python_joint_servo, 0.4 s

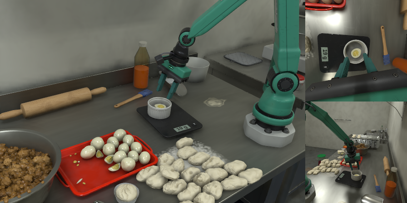R joints 2 8 128 28 -58, 389 -13 112, 26 -1 -97, 80 -55 22, 42. Camera 325 1003 619, 9 -87 -48, -99 -14 7
arm.servo_j([0.032, 0.145, 2.242, 0.492, -1.018])
arm.gripper.move(0.042)

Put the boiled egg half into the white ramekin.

arm.servo_j([0.034, -0.057, 2.449, 0.241, -1.018])
